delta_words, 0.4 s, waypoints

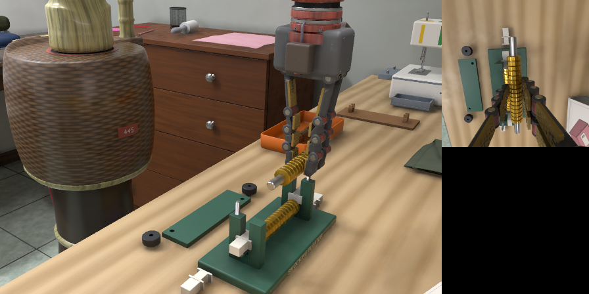R 121 244 567, 0 100 0, 81 0 -59, 23. Camera 383, 0 38 93, 100 -1 0

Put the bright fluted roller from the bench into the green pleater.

R left 39 down 23 near 20 tipaway 0 close 9
